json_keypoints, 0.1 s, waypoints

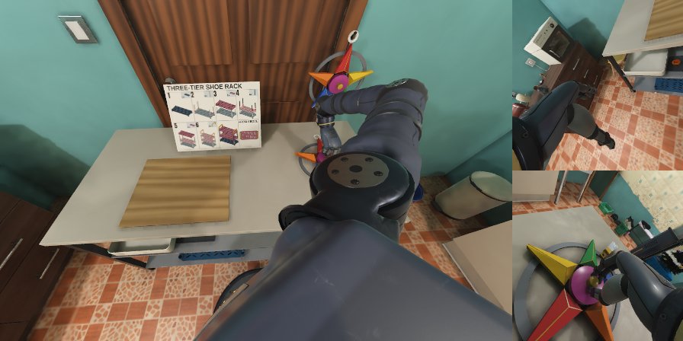R 197 -674 50, -1 1 -100, -88 47 1, 14, tips 15 31 124, 24 63 126, 7 56 125, -10 43 56, -22 42 51. L 333 382 189, 0 0 -100, -100 0 0, 96, tips 15 12 123, 21 -106 124, 4 -106 125, -13 -107 122, -28 -104 102. Base. Head -49 52. Camera 99 -57 624, 40 -46 -79, -76 -65 0
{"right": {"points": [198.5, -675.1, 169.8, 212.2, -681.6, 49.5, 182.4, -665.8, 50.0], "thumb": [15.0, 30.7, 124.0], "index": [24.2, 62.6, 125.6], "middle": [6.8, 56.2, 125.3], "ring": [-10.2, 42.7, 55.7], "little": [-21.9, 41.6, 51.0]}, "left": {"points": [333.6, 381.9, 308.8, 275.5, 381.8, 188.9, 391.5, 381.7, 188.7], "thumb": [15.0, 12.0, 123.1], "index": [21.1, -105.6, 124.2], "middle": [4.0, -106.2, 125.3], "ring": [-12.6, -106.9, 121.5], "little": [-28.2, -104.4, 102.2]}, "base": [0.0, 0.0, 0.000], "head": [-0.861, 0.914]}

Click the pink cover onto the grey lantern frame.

{"right": {"points": [197.6, -674.5, 174.8, 206.4, -678.5, 54.8, 188.1, -668.9, 54.9], "thumb": [16.0, 46.7, 119.0], "index": [22.2, 55.1, 122.6], "middle": [6.2, 48.8, 121.9], "ring": [-9.7, 41.4, 56.9], "little": [-21.3, 40.9, 51.2]}, "left": {"points": [334.2, 382.5, 309.2, 276.1, 382.3, 189.2, 392.1, 382.2, 189.1]}, "base": [0.5, 0.0, 0.000], "head": [-0.858, 0.914]}
